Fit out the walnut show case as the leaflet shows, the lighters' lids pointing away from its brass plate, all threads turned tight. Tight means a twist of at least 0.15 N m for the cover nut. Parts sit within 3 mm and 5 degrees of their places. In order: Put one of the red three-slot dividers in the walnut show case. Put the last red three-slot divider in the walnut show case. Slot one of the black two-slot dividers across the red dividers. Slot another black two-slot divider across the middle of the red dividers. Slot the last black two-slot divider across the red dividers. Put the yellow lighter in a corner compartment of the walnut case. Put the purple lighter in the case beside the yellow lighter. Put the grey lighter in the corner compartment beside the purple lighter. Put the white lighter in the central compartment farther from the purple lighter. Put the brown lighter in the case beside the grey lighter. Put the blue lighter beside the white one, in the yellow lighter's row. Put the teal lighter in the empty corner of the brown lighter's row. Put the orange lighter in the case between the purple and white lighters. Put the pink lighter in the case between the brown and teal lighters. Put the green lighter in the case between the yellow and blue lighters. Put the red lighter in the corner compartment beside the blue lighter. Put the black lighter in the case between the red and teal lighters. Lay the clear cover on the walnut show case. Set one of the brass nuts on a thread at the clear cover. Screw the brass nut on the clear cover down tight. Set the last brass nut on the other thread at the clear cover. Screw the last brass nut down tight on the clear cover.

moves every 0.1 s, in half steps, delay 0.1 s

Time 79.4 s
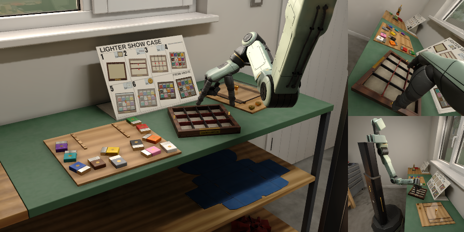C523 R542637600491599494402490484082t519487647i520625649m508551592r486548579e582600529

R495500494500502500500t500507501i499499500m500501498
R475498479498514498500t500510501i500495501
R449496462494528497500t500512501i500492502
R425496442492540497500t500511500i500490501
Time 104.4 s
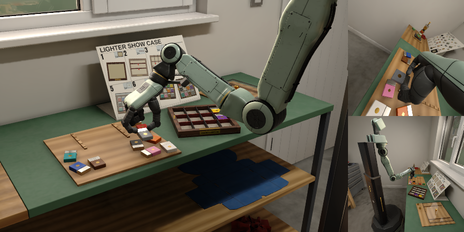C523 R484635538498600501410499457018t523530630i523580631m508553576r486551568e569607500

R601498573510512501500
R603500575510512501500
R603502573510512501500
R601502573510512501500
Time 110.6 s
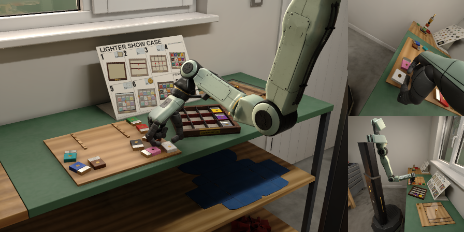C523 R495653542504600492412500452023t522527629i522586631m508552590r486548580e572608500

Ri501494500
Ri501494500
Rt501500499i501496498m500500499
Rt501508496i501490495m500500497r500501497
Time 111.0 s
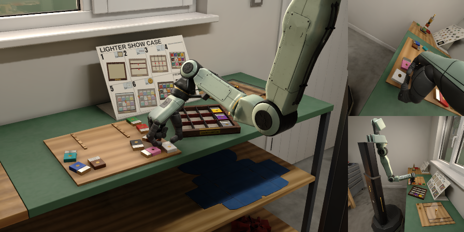C523 R495653542504600492412500452018t522530629i523581632m508552590r486548580e572608500

Rt502515494i503485492m500500496r500500496
Rt501517493i503484492m500500496
Rt501519493i503482492m500500496r500500497
Rm500500496r500500497
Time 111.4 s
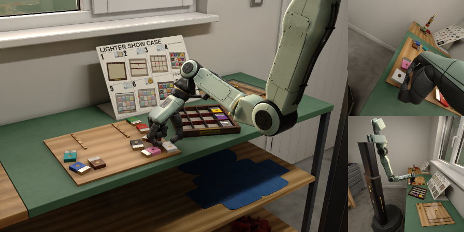C523 R495653542504600492412500452018t523530629i523581631m508552585r486548576e572608500

Rm500500496r500500497
Rm500500496r500501497
R500496500t501519492m500500496r500501497
R502472502
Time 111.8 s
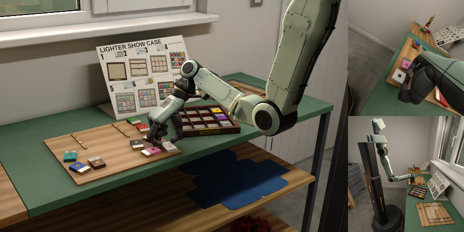C523 R495653542504600492412500452018t523530630i523580631m508552580r486549572e572608500

R505446507500502500500m500501497r500501497
R518430538504508502500
R534432571508512503500
R545452595511514505500m500501499r500501498
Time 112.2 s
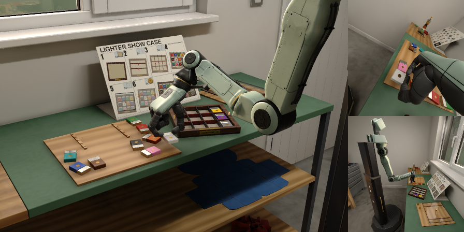C523 R498641548502600495410500456018t523530630i523581631m508553577r486550569e571607504

R553476607511516505500
R555492612512518503500
R555500612512518503500
R553504613514518502500
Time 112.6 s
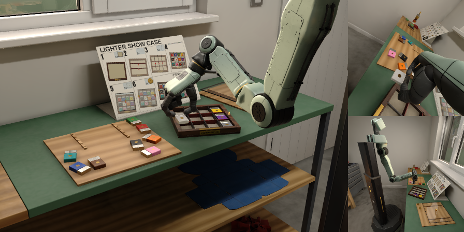C523 R509636571498600503406499467019t523530630i523581631m508554576r486551567e573605512

R553510611514518502500
R548516599514516502500
R539522580512512501500
R526528549508508499500
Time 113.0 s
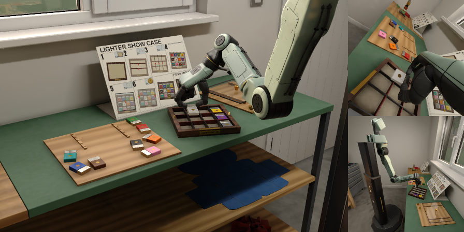C523 R520639594497599512402499479019t523530630i523581631m508554576r486551567e575603520

R511530523
R503518506
R500506500
hold
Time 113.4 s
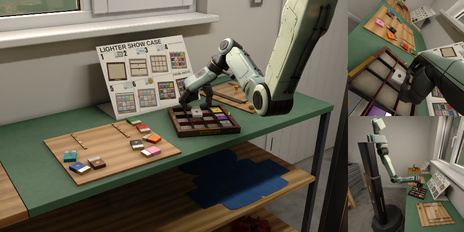C523 R523644599497599514402500481019t523530630i523581631m508554576r486551567e575603520

hold
R496514502500500496500
R494528503499500490500
R496528502
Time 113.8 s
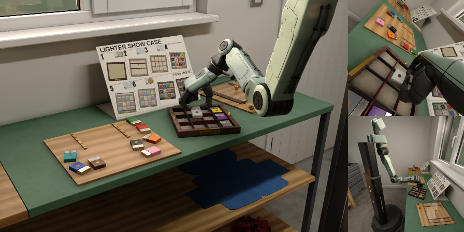C523 R522646599499599514402502481019t523530630i523581631m508554576r486551567e574603521

R500522502
R502516500
R502510498t501514494i503486494
Rt500505498i501495498
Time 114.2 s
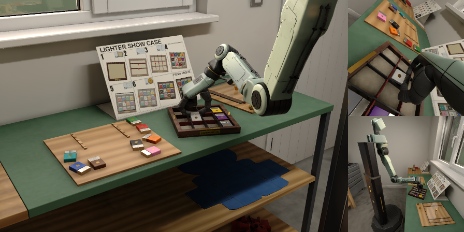C523 R522650600502599514402504481019t523530630i523581631m508554576r486551567e574603521

R500502500t500499500i500501500
R500502500
Rt500498500
Rt500498500i499502500
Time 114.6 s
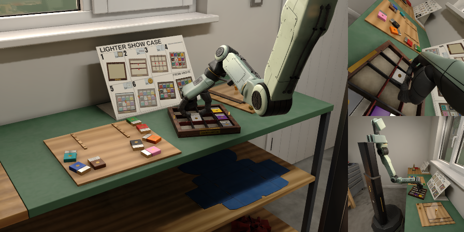C523 R522651600502599514402504481020t522529630i523581631m508554576r486551567e574603520

Rt500496500i499504500
Rt500497500
R498496500t500499500i499504500
R498472498
